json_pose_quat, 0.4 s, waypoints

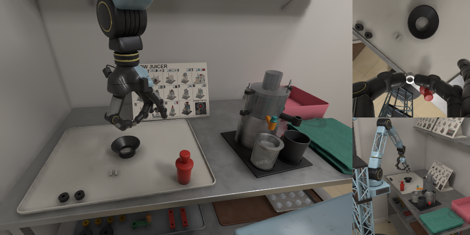R 545 327 214, 1 1 -100, 58 -81 0, 13, tips 0 -21 158, 30 99 174, 0 15 160, -30 101 173. Camera 83 333 500, 83 -24 -51, -28 -96 1
{"arm": {"position": [0.545, 0.327, 0.214], "rotation": [0.004, -0.952, -0.305, -0.005], "gripper": 0.013, "thumb": [0.000, -0.021, 0.158], "index": [0.030, 0.099, 0.174], "middle": [0.000, 0.015, 0.160], "ring": [-0.030, 0.101, 0.173]}}

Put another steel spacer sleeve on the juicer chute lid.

{"arm": {"position": [0.557, 0.187, 0.277], "rotation": [0.001, -0.946, -0.325, -0.002], "gripper": 0.000, "thumb": [0.000, -0.019, 0.157], "index": [0.030, 0.100, 0.174], "middle": [0.000, 0.010, 0.157], "ring": [-0.030, 0.100, 0.174]}}
